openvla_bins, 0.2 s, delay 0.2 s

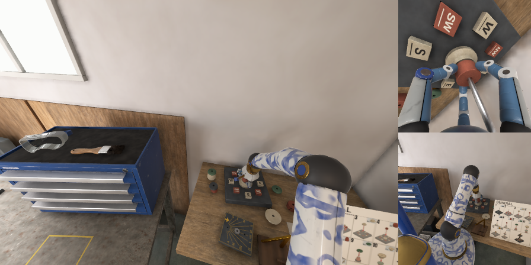R 286 278 844, 9 59 80, 9 -81 58, 42, tips 0 -23 145, 27 16 146, -30 14 146. Base. Camera 771, 0 -85 -53

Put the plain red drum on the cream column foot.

128 128 128 128 128 128 85 128 126 128 129 129 128 127 129 128 128 128 128
